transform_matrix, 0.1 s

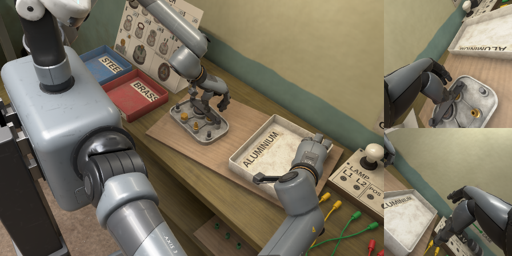R 540 -288 196, 49 19 -85, 73 45 52, 96, tips 17 -13 122, 29 106 123, 6 107 125, -18 107 121. L 522 87 95, 0 2 -100, -96 27 1, 26, tips 17 -26 124, 25 -68 125, 6 -68 125, -13 -40 67. Camera -61 -655 969, 39 58 -72, 84 -54 2
right matrix: -0.481 0.728 0.489 0.540 0.873 0.449 0.190 -0.288 -0.081 0.518 -0.851 0.196; gripper: 0.096; thumb: 0.017 -0.013 0.122; index: 0.029 0.106 0.123; middle: 0.006 0.107 0.125; ring: -0.018 0.107 0.121
left matrix: -0.271 -0.962 0.000 0.522 -0.962 0.271 0.023 0.087 -0.022 0.006 -1.000 0.095; gripper: 0.026; thumb: 0.017 -0.026 0.124; index: 0.025 -0.068 0.125; middle: 0.006 -0.068 0.125; ring: -0.013 -0.040 0.067

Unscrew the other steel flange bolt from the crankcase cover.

right matrix: -0.480 0.729 0.488 0.540 0.873 0.449 0.190 -0.288 -0.081 0.518 -0.852 0.196; index: 0.029 0.106 0.124
left matrix: -0.492 -0.870 -0.005 0.525 -0.870 0.492 0.019 0.071 -0.014 0.013 -1.000 0.095; thumb: 0.016 -0.026 0.124
